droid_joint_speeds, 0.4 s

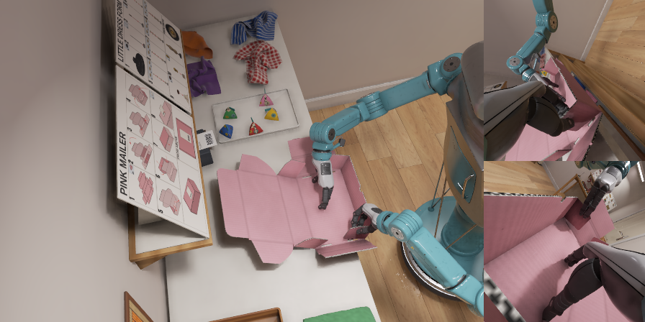R joints 69 14 -41 80 66 -78 -56, 616 -30 794, 27 4 -96, -5 100 2, 95, tips 12 -9 124, 18 102 125, 4 101 125. L joints 66 52 -45 121 72 -65 -38, 535 155 856, 47 1 -88, -7 100 -2, 0, tips 15 -37 124, 21 -50 124, 4 -51 125. Torso joints 158. Base. Camera 821 822 2213, 3 -59 -80, -98 12 -12

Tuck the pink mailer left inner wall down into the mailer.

[0.00, 0.00, 0.00, 0.00, 0.00, 0.00, 0.00, 0.15, 0.000, -0.006, -0.001, 0.002, 0.003, 0.000, 0.000, 0.000, 0.000, 0.29, -0.34, -0.09, -0.75, 0.51, -0.45, -0.20, 1.00, 0.000, 0.000, 0.000, 0.000, 0.000, 0.000, 0.000, 0.000, 0.000, 0.000, 0.000, 0.000, 0.000]
